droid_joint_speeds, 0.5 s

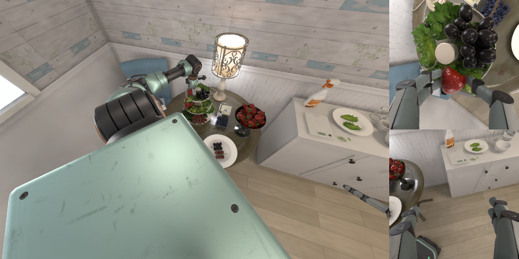R joints 21 17 100 36 -81 68, 634 -249 405, 59 32 -74, 48 -87 0, 126, tips 0 -75 146, 12 74 147, -12 74 147. L joints 4 60 80 47 -81 63, 445 643 312, 10 23 -97, -32 -91 -25, 43, tips 0 30 145, 12 -29 146, -12 -30 147. Torso joints 930. Camera 91 60 917, 29 45 -85, 84 -54 0

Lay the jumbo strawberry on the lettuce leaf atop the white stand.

[0.00, 0.00, 0.00, 0.00, 0.00, 0.00, 0.00, 0.000, 0.000, 0.000, 0.000, 0.000, 0.000, 0.000, 0.000, 0.000, 0.00, 0.00, 0.00, 0.00, 0.00, 0.00, 0.63, 0.000, 0.014, 0.002, 0.000, -0.011, 0.002, 0.000, -0.013, 0.001, 0.000]
